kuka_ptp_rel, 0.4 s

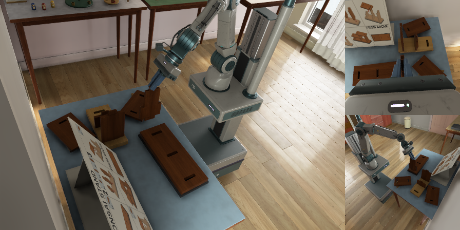R joints -3 12 27 97 -31 42 44, 601 206 263, 60 3 -80, 4 -100 -1, 7. Torso joints 399. Base. Camera 1017 955 939, -42 -59 -69, -87 47 14

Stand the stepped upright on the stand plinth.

PTP_REL {A1 -13.64, A2 7.59, A3 0.59, A4 -7.22, A5 -9.99, A6 6.88, A7 15.16}
GRIP(0.0)
